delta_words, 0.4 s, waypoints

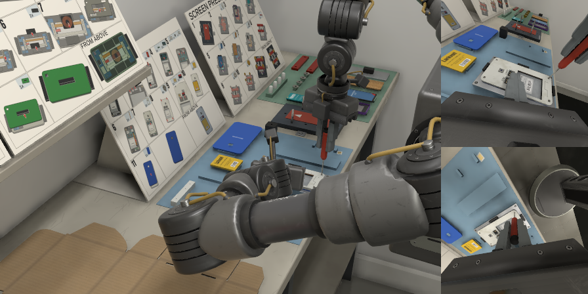R 257 723 1329, 0 100 0, 73 0 -68, 14. L 165 789 1316, 21 42 88, 97 0 -23, 0. Base. Camera 823, 2 49 87, 100 -4 0

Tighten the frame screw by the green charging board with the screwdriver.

R left 1 down 1 away 1 cw 48 close 14 L left 1 down 6 near 1 tipnear 1 open 1
